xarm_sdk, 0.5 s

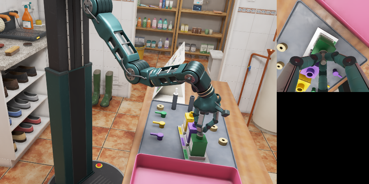R 644 -13 147, 0 0 -100, -83 -56 0, 7, tips 0 -11 152, 12 7 152, -10 6 153. Base. Camera 885 -862 692, -49 76 -44, 82 57 7
arm.set_servo_cartesian([643.6, -13.3, 147.2, -179.9, -0.2, -55.8])
arm.set_gripper_position(43)
arm.move_thumb(0.0, -11.3, 152.4)
arm.move_index(11.5, 6.7, 152.2)
arm.move_middle(-9.9, 5.7, 153.0)
base.move(0.0, 0.0, 0.0)

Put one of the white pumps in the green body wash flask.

arm.set_servo_cartesian([642.9, -12.9, 147.3, -179.8, -0.2, -58.0])
arm.set_gripper_position(81)
arm.move_thumb(0.0, -14.1, 152.7)
arm.move_index(14.2, 8.1, 152.4)
arm.move_middle(-12.6, 7.1, 153.3)
